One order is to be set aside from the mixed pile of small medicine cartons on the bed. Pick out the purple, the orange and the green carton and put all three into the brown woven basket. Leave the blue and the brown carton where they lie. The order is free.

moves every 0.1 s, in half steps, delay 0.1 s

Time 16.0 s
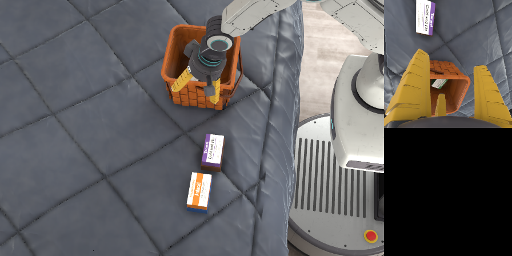C564 R491790419475597502407476472092e550682416

R507512417485534504500
R505518416485534504500
R507524416485534504500
R507528417484534502500
R507532417484532502500
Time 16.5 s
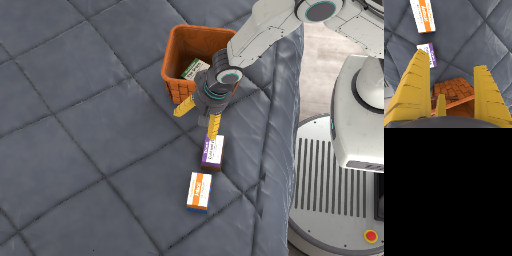C564 R492795396471596496404472507092e549683405

R507536417482532503500
R509540417482534501500
R508540419481534499500
R506540420483532498500
R507538422483530498500
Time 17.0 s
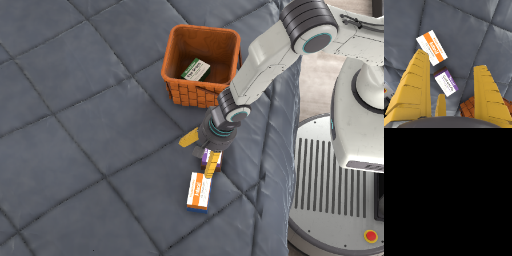C564 R495807372470595490413477544092e545692389

R508536428483530498500
R508528444485524500500
R506518459489516499500
R503508479496508499500
R500502494498502501500
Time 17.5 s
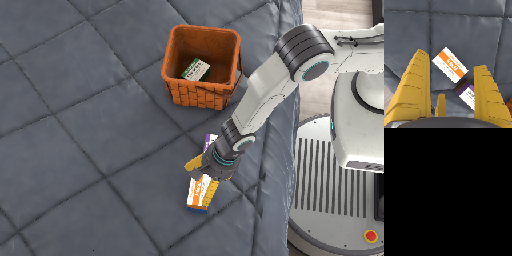C564 R496814359469594486423484562092e544698381

hold
hold
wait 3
R501500504
hold
hold
